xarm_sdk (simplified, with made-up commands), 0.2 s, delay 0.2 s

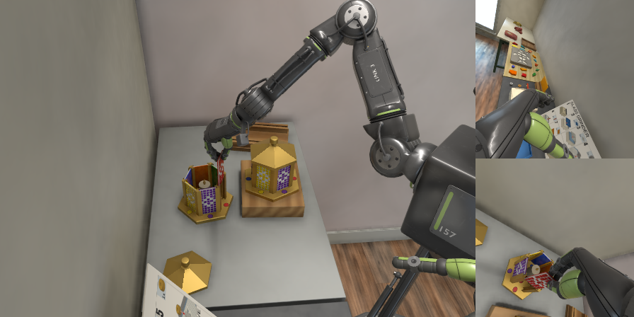R 215 -630 207, -14 -7 -99, 55 -83 -2, 1, tips 14 39 125, 24 55 125, 6 53 126, -10 43 56, -22 42 51. L 459 1 477, 60 -70 -38, -71 -69 16, 96, tips 15 12 123, 21 -106 124, 4 -106 125, -13 -107 122, -28 -104 102. Base. Camera 832 53 985, -54 -54 -65, -71 71 0
right.set_servo_cartesian([215.5, -629.9, 206.6, -179.1, 9.1, 33.8])
right.set_gripper_position(5)
right.move_thumb(14.5, 38.5, 125.0)
right.move_index(23.7, 54.7, 125.4)
right.move_middle(6.4, 53.4, 126.4)
right.move_ring(-9.8, 42.8, 55.7)
right.move_little(-22.0, 42.1, 50.9)
left.set_servo_cartesian([458.7, 0.9, 476.7, 157.3, -65.8, -24.9])
left.set_gripper_position(850)
left.move_thumb(15.0, 12.0, 123.1)
left.move_index(21.1, -105.7, 124.2)
left.move_middle(3.9, -106.2, 125.3)
left.move_ring(-12.6, -106.9, 121.5)
left.move_little(-28.2, -104.4, 102.2)
base.move(0.0, 0.0, 0.0)

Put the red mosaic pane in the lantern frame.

right.set_servo_cartesian([215.8, -629.7, 197.6, -179.1, 9.1, 33.8])
right.set_gripper_position(0)
right.move_thumb(12.9, 48.3, 122.0)
right.move_index(22.4, 51.0, 123.5)
right.move_middle(6.1, 47.4, 123.2)
right.move_ring(-9.9, 43.2, 55.2)
right.move_little(-21.4, 41.4, 51.6)
left.set_servo_cartesian([458.8, 1.2, 476.7, 157.3, -65.8, -24.9])
